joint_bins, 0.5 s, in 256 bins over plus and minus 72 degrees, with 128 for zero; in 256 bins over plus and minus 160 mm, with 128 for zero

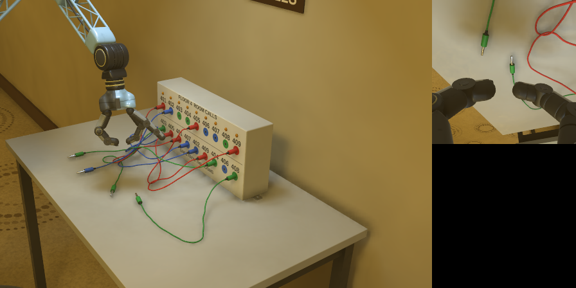R joints -50 63 -70 131 -107 -43 125, 537 -120 164, 0 -28 -96, 97 -22 6, 20, tips 0 -23 158, 30 125 157, 0 21 160, -30 125 157. Torso joints 663. Base. Camera 136 -1589 888, 40 81 -43, 90 -43 3

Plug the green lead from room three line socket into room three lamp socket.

129 139 139 126 136 127 154 34 128 128 128 128 128 128 128 128 128 128 128 128 128 128 128 128
